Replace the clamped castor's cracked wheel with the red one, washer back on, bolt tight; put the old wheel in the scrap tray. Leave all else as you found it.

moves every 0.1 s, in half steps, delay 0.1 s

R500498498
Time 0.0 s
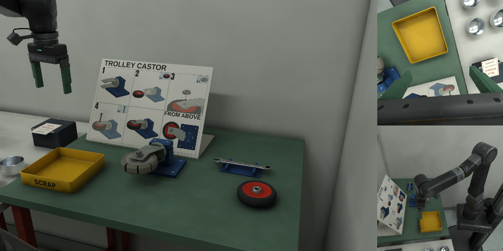C523 R401574491500600500415500553110e388480406

B497496500
B489486500
B480474500
B472464500
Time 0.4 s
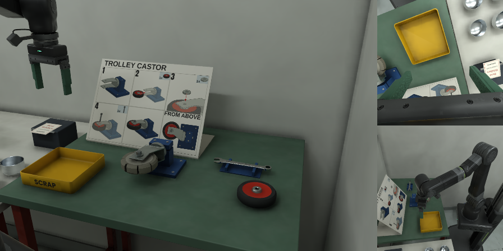C523 R403574484500600499415500553110e391480399

B469460500
B470461500
B475467499
R500502502 B482478499
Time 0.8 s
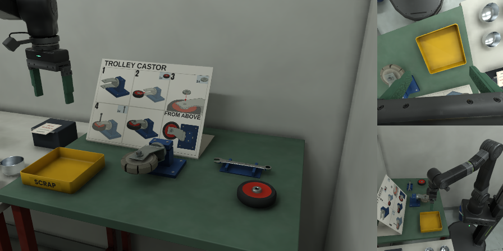C523 R411574464500600500415500553110e398480380

B492491500
hold
hold
hold
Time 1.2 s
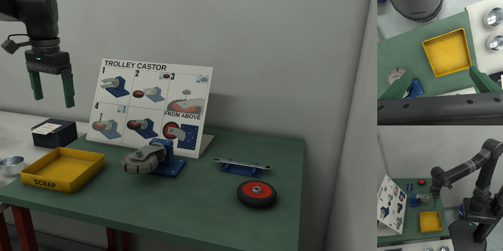C523 R411574462500600500415500553110e399480377

hold
hold
hold
R512498499504520504500
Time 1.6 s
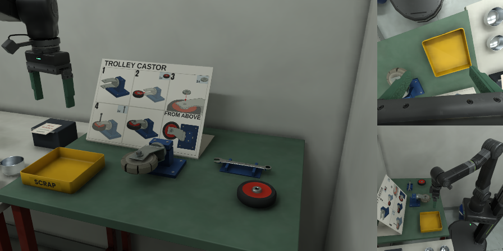C523 R411574461500600500415500553110e399480377

R528496500509544507500
R544492498513570511500
R556490497515588515500
R562488497516596519500
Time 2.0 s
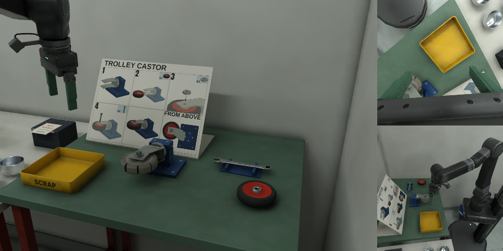C523 R420573462494599510450488586110e402479373

R564486495516596521500
R564484493516596523500
R563482491516596525500
R565482489516596527500
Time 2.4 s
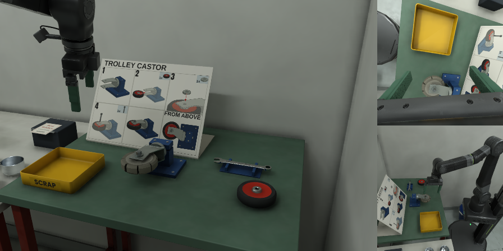C523 R434570460491596528524475594110e404478366

R567480486514596529500
R567478482515594533500
R569476480519594533500
R570476478519594535500
